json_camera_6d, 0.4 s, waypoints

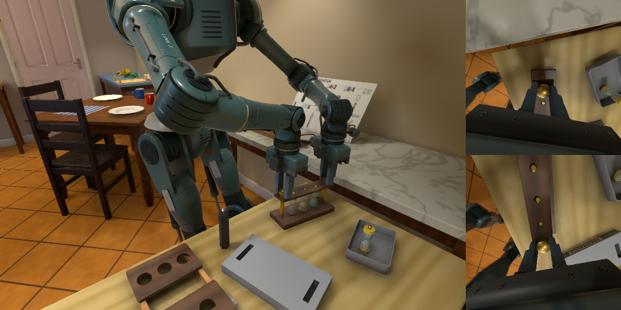R 141 100 698, 1 92 39, 54 32 -77, 24. L 284 71 762, 2 91 41, 22 40 -89, 24. Base. Camera 483, -1 -91 -41
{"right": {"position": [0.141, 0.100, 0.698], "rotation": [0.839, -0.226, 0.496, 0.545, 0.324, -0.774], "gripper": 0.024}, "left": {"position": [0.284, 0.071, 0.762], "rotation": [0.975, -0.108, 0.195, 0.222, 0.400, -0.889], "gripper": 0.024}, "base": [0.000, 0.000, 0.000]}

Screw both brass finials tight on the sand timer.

{"right": {"position": [0.140, 0.100, 0.699], "rotation": [0.999, -0.038, 0.035, 0.048, 0.392, -0.919], "gripper": 0.000}, "left": {"position": [0.283, 0.071, 0.763], "rotation": [0.952, 0.115, -0.284, -0.306, 0.403, -0.863], "gripper": 0.000}, "base": [-0.001, 0.000, 0.000]}
